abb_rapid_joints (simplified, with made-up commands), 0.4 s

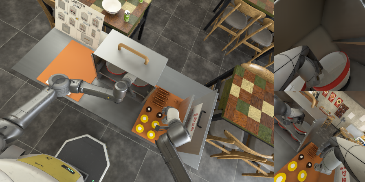R joints 82 96 -79 130 73 -53 52, 582 -354 309, 0 0 -100, 98 19 0, 28, tips 15 28 134, 25 72 135, 6 73 135, -11 43 71. L joints 68 18 -70 83 2 -73 84, 783 -87 212, 50 -3 -86, -86 5 -50, 0, tips 22 -47 87, 18 -53 135, 7 -47 80, -11 -44 72. Torso joints 750. Base. Camera 334 -156 1077, 37 1 -93, 45 -87 17
T_ROB_R: MoveAbsJ [82.3,95.9,-79.5,130.2,72.8,-53.5,51.8], v10, fine, tool0;
T_ROB_R: g_MoveTo 28.1;
T_ROB_R: Set_thumb [14.9,28.3,133.8];
T_ROB_R: Set_index [25.3,72.5,135.3];
T_ROB_R: Set_middle [6.5,72.9,135.2];
T_ROB_R: Set_ring [-10.8,43.5,71.1];
T_ROB_L: MoveAbsJ [67.5,17.5,-69.7,83.1,2.0,-73.3,84.0], v10, fine, tool0;
T_ROB_L: g_MoveTo 0.0;
T_ROB_L: Set_thumb [22.4,-47.3,86.9];
T_ROB_L: Set_index [18.4,-52.6,134.8];
T_ROB_L: Set_middle [6.5,-46.9,80.2];
T_ROB_L: Set_ring [-10.7,-43.8,71.8];
Set_torso [749.7];
Set_base [0.0,0.0,0.0];

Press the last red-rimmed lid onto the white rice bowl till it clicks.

T_ROB_R: MoveAbsJ [82.2,95.7,-79.6,129.7,72.9,-53.3,51.5], v10, fine, tool0;
T_ROB_R: g_MoveTo 27.6;
T_ROB_R: Set_thumb [14.7,28.3,133.6];
T_ROB_R: Set_ring [-10.9,43.5,71.2];
T_ROB_L: MoveAbsJ [67.8,16.0,-70.0,80.1,2.0,-71.8,84.2], v30, fine, tool0;
T_ROB_L: Set_thumb [22.5,-48.1,87.0];
T_ROB_L: Set_index [18.4,-51.5,134.0];
T_ROB_L: Set_ring [-10.8,-43.5,71.9];
